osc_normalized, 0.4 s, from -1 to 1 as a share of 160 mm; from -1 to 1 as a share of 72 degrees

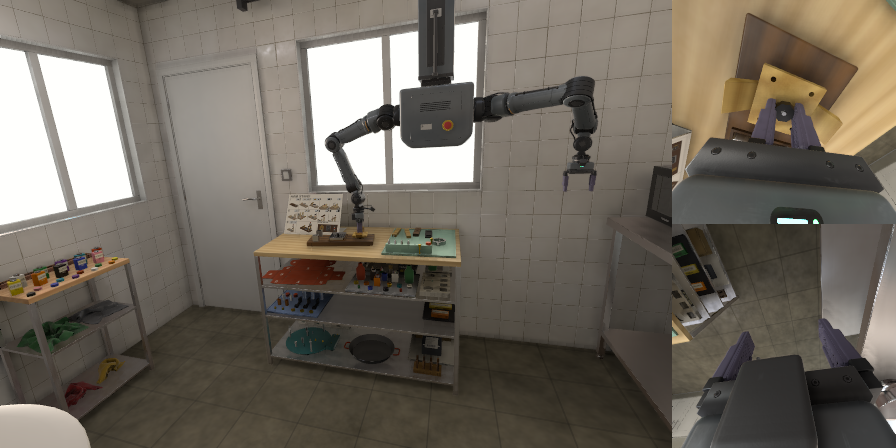R 100 -639 338, 0 0 -100, 0 -100 0, 94. L 177 461 74, 0 0 -100, -94 -35 0, 25. Base. Camera -1780 -101 655, 91 33 -25, 33 -94 -7

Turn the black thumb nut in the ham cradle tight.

[0.000, 0.000, 0.000, 0.000, 0.000, 0.000, -1.00, 0.000, 0.000, 0.000, -0.005, -0.002, -0.020, 0.26, 0.000, 0.000, 0.000]
